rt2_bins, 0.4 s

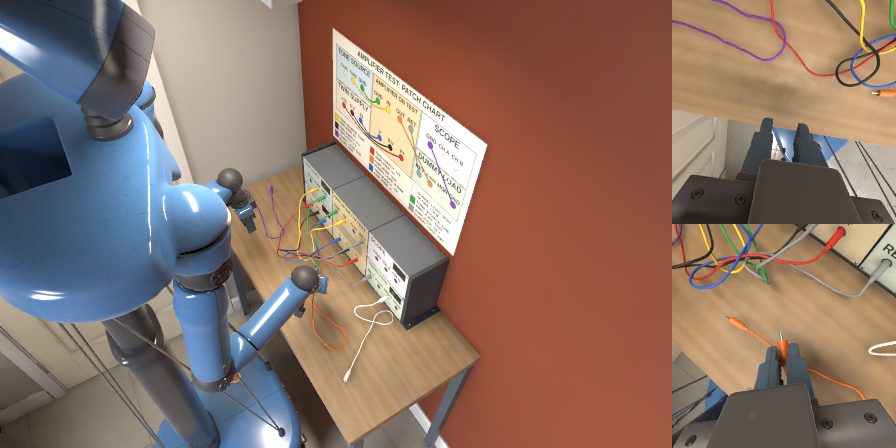R 389 -48 118, 32 38 -87, 77 -64 0, 11. L 311 262 152, 13 0 -99, 1 -100 0, 26. Base. Camera 22 -781 1318, 35 57 -74, 85 -52 0

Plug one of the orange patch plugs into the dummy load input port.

0 171 95 126 128 127 36 255 128 128 128 128 128 128 185 128 128 128
